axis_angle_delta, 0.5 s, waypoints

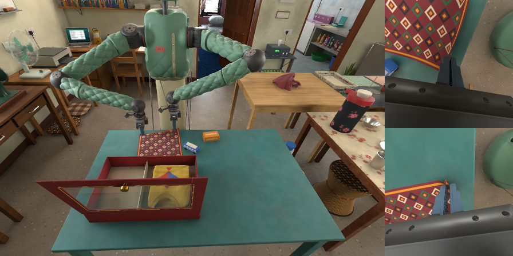R 566 -163 13, 5 0 -100, -100 -8 -5, 7. L 546 48 42, 20 1 -98, -98 -2 -20, 2. Base. Camera 1502 96 813, -77 6 -63, 5 100 3

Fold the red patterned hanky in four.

right position: 0.0 0.0 0.0; rotation: -0.54 -0.80 0.28 0.1; gripper: 0.6
left position: 0.0 0.1 0.0; rotation: 0.22 0.97 0.01 0.4; gripper: 0.0
base: 0.0 0.0 0.0
